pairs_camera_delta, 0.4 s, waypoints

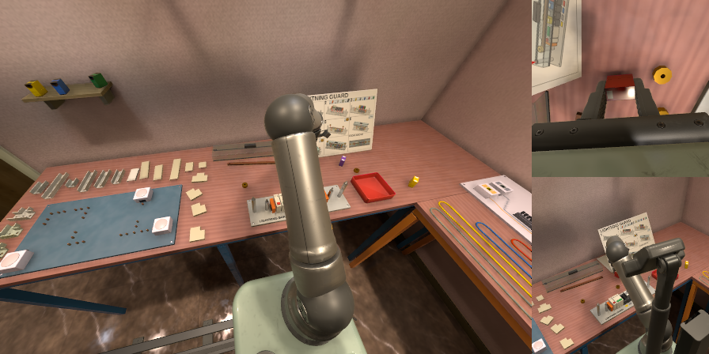R 181 -67 848, 0 66 75, 43 68 -60, 35. Base. Head -12 49. Camera 632, 0 -66 -75

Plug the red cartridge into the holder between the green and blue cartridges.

position x=+5 y=+21 z=-74 rotation rx=+0.0 ry=+3.1 rz=+3.5 grip=-35 | base forward=+0 left=+0 turn_left=+0.0 | head pan=+0.1 tilt=+0.0
